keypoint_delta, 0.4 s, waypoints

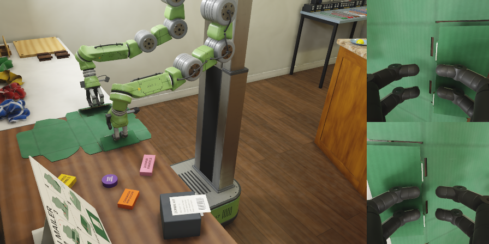R -395 764 1452, 22 90 -38, 46 -44 -77, 20, tips 19 -18 130, 18 18 129, -18 18 130, -18 -19 130. L -267 766 1232, -22 90 38, 45 44 -78, 21, tips 19 18 130, 18 -19 130, -18 -19 129, -18 22 130. Base. Camera 800, 2 50 87, 100 -3 0

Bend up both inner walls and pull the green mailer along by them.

R497474507481509529487515518t500498501i500500501m500500501r500501501 L503474494509502486521521465t500497498i500507498m500506498r500491497 B500500500
